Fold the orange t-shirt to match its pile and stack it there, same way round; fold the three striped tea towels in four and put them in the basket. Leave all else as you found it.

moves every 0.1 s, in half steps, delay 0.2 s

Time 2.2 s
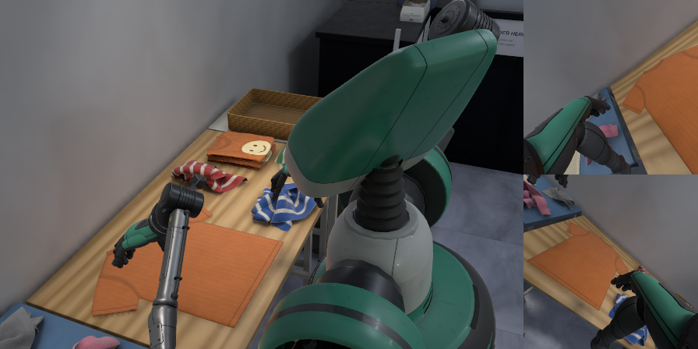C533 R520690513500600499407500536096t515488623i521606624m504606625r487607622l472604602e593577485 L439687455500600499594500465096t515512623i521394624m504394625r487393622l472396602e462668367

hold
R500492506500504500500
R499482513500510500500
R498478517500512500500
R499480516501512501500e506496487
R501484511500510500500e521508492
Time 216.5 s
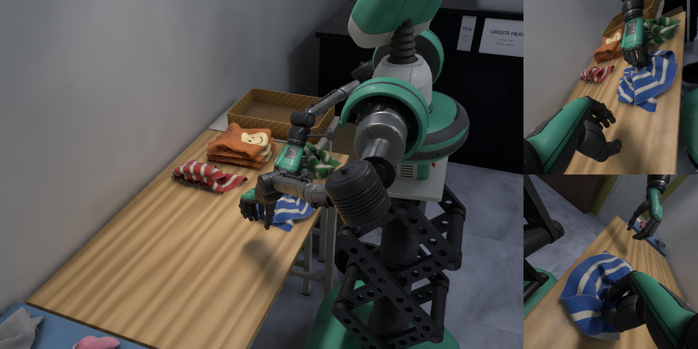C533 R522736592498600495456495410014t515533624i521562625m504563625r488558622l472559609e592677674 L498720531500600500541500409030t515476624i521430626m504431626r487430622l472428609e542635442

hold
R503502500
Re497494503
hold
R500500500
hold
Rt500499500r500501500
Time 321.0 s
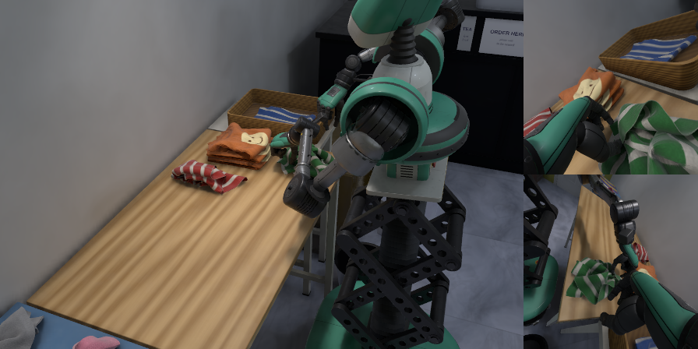C533 R559714656500600500420500440014t515527625i515567625m506544574r490540566l479539560e649624672 L518736637502599517572510432019t515477625i515430626m506456574r490459566l479462560e527697527

L500508500
hold
hold
hold
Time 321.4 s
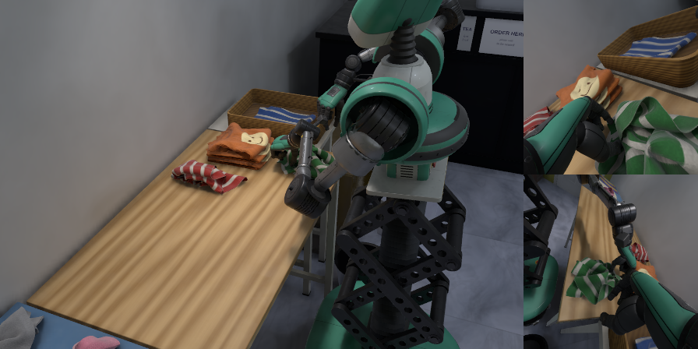C533 R559714656500600500420500440014t515527625i515567625m506544574r490540566l479539560e649624672 L518738637503599517572510432019t515477624i515430626m506456574r490459566l479462560e528697527

hold
L501502501501510499500
L503504503503526494500t500499500
L503506503504536493500
L502504504505538491500
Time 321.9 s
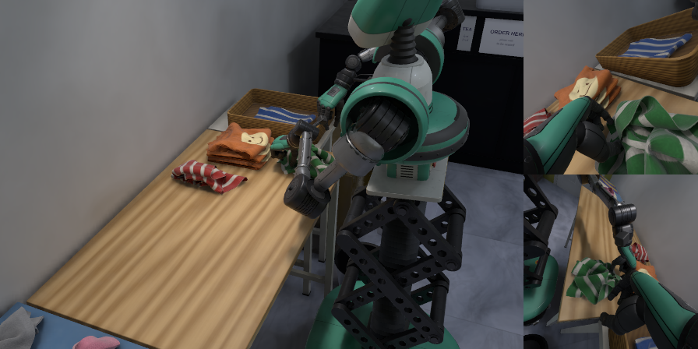C533 R559714656500600500420500440014t515527625i515567625m506544574r490540566l479539560e649624672 L519738637506598517566509426018t515477624i515430626m506456574r490459566l479462560e526696525

L502504504504538490500
L503506505502538491500
L502506504503526494500
L501504501503512497500t499500500
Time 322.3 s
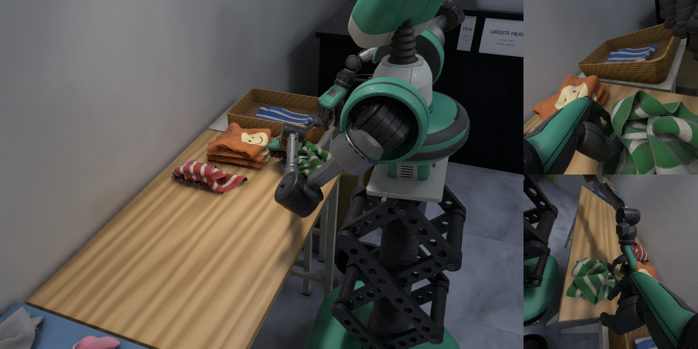C533 R559714656500600500420500440014t515527625i515567625m506544574r490540566l479539560e649624672 L520738638517597516544507411018t515477624i515430626m506456574r490459566l479462560e520692523

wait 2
L500506500
Lt499499500i500502500
L501506499t499495499i500505499l500499499
L503506497t500488497i501512497m500500497r500500498l500499498
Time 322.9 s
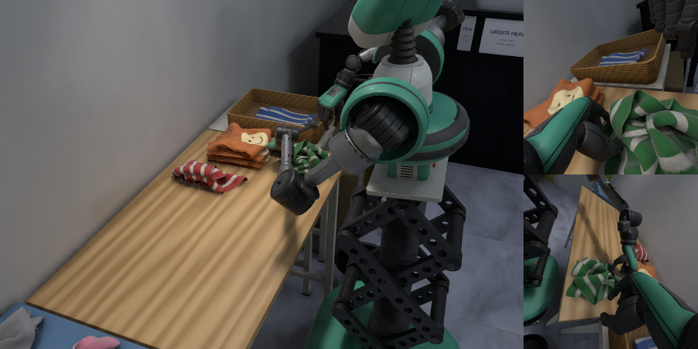C533 R559714656500600500420500440014t515527625i515567625m506544574r490540566l479539560e649624672 L520738639519597516540508408018t516477624i515431626m506456574r490459566l479461560e519691523

L503508497t501476493i503522493r500500497l501500497
L503506497t503468488i505530487m500500497l501500497
L503504497t503473489i505525488m500500497r500500497
L504502496m500500497r500500497l501500497
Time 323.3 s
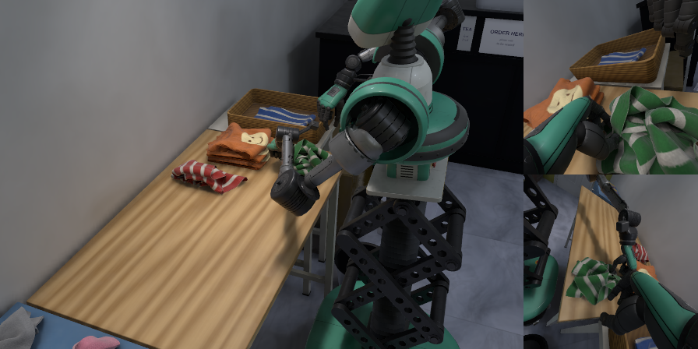C533 R559714656500600500420500440014t515527625i515567625m506544574r490540566l479539560e649624672 L520739638519597516540508408000t516461621i517446621m506456571r490459563l479461557e519691523

L503504494t503477489i504522489m500500497
L503504494t503478490i504522490m500500497r500500497l500500498
L503504497t503481492i504520491m500500497l500500498
Lt501485495i502516494m500500497r500499497l500500498
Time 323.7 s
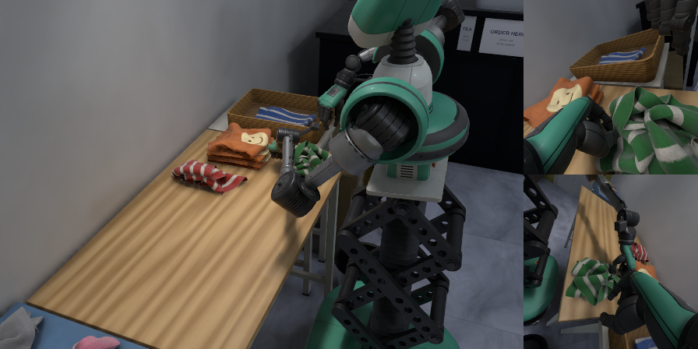C533 R559714656500600500420500440014t515527625i515567625m506544574r490540566l479539560e649624672 L521739637519597517540508409000t516460621i517445623m506456567r490460560l479461554e519692522

Lt501491498i502510497m500500497l500499498
Lt501495499i501506499m500500497r500499498
Lt500498500i500503500m500499498
Lt500500501i500502500r499499499l500499499
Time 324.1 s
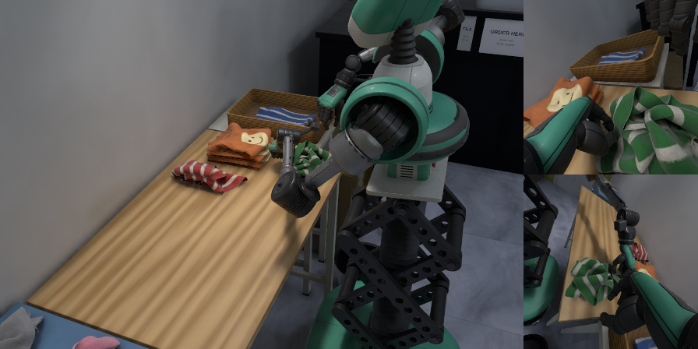C533 R559714656500600500420500440014t515527625i515567625m506544574r490540566l479539560e649624672 L521739637519597517540508409000t516460622i517445624m506456564r490459557l479460552e519692522

L503506497m500500501r499499500l500499500
Lt501492498i502510497m500500502r500499501l500499501
L501508496t502484493i503518492
Lt503474487i505528485
L503506497t504471485i506531483m500500499r500500499l500500499
L503506497
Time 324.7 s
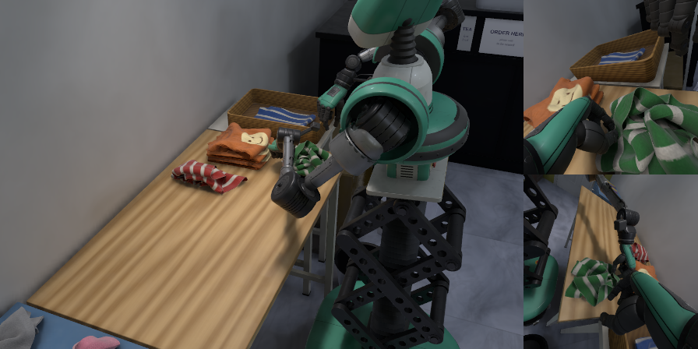C533 R559714656500600500420500440014t515527625i515567625m506544574r490540566l479539560e649624672 L521739637519597517540508409000t516459623i517445624m506455565r490458558l478459552e519692521

Lt504471484i506531482m500500498r499499498
Lt504470484i507532482
hold
hold
Li507532481
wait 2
L500502497
L501496496
L500488497
